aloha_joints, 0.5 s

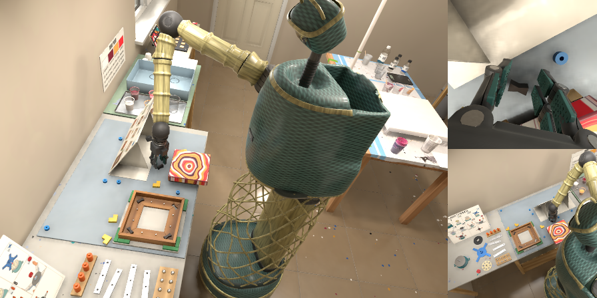R joints 108 33 24 120 69 38 -32, 555 -248 841, 2 -5 -100, -86 -51 1, 45. Torso joints 819. Base. Camera 626 905 2067, -25 -69 -68, -97 19 16
[1.891, 0.584, 0.412, 2.097, 1.211, 0.655, -0.555, 0.40, 0.819, 0.000, 0.000, 0.000]

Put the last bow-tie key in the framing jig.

[1.889, 0.587, 0.412, 2.098, 1.200, 0.654, -0.549, 0.00, 0.819, 0.000, 0.000, 0.000]
